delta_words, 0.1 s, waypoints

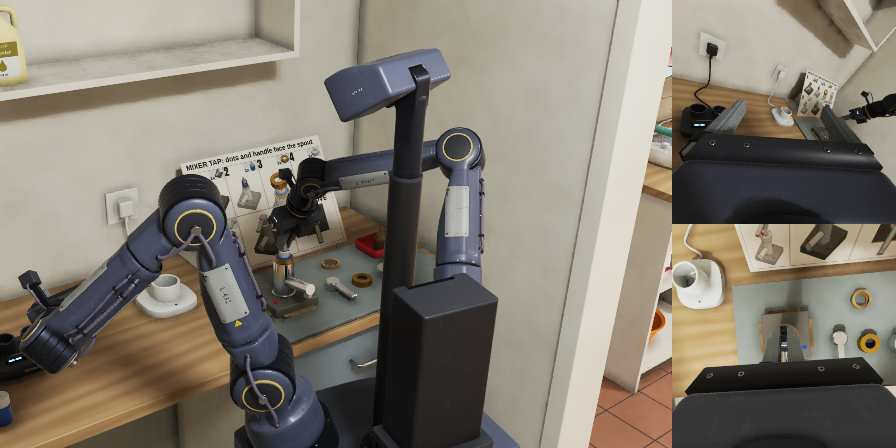R -89 861 1722, -29 88 37, 79 0 61, 8. L -439 753 1315, -10 7 99, 91 -40 12, 110. Base. Camera 1843, 2 42 91, 100 -4 0

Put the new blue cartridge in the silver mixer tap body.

R right 0 tipaway 0 open 40 L right 0 tipaway 0 B500501500
